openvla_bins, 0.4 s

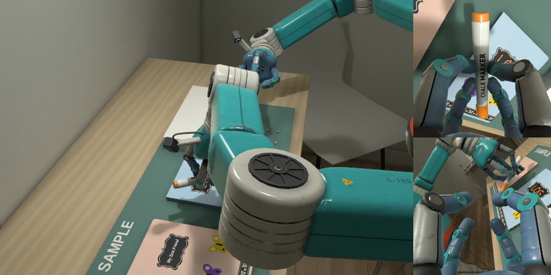R 103 -120 979, -24 56 -80, 0 82 57, 34, tips 0 -24 123, 24 0 123, 0 23 123, -23 0 123. L -2 74 840, -20 70 68, -91 -39 14, 17, tips 0 14 122, 16 0 122, 0 -16 122, -15 0 122. Camera 625, 0 -82 -57

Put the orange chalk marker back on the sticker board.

128 128 128 128 128 128 69 128 128 128 128 128 128 128 128 128 128 128 128 130 144 127 110 176 150 3 128 128 128 128 128 128 128 128 128 128 128 128
